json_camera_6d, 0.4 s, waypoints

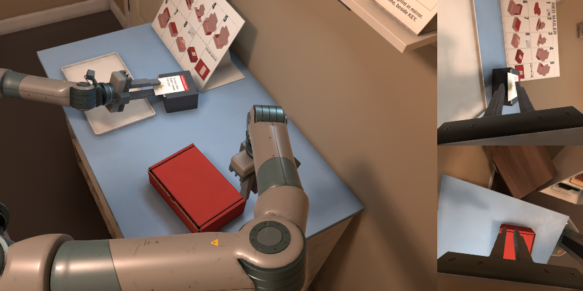R 77 114 1123, -8 62 78, -77 45 -44, 20. L -214 -195 1496, 71 -19 67, 35 -73 -58, 30. Base. Camera 1900, 8 -62 -78
{"right": {"position": [0.077, 0.114, 1.123], "rotation": [0.627, 0.640, -0.444, -0.775, 0.452, -0.442], "gripper": 0.020}, "left": {"position": [-0.214, -0.195, 1.496], "rotation": [-0.609, -0.650, 0.455, 0.350, -0.735, -0.581], "gripper": 0.030}, "base": [0.000, 0.000, 0.000]}

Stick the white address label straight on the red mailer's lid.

{"right": {"position": [0.077, 0.113, 1.123], "rotation": [0.627, 0.640, -0.444, -0.775, 0.452, -0.442], "gripper": 0.020}, "left": {"position": [-0.213, -0.195, 1.497], "rotation": [-0.609, -0.649, 0.455, 0.348, -0.735, -0.582], "gripper": 0.000}, "base": [0.000, 0.000, 0.000]}
